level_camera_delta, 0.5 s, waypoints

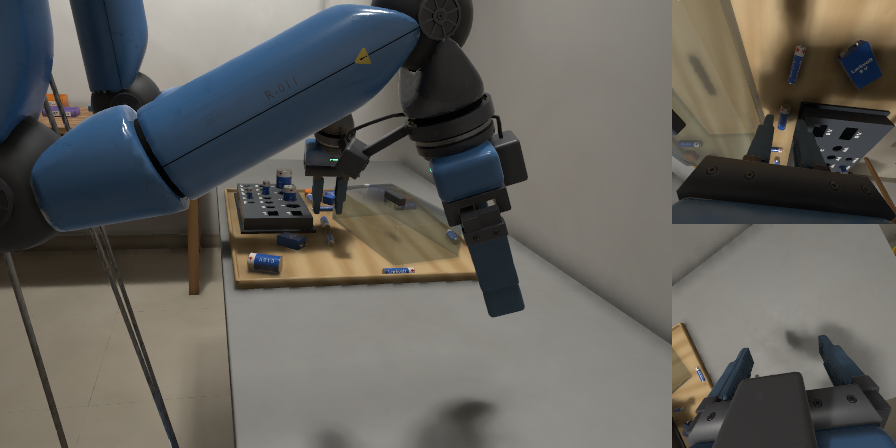R 152 183 446, 41 91 8, -7 12 -99, 94. L 4 286 946, -3 96 28, -99 1 -14, 29. Base. Camera 1121, 2 32 95, 100 -7 0

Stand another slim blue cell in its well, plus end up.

R500500500 L501532499499499500489 B500500500
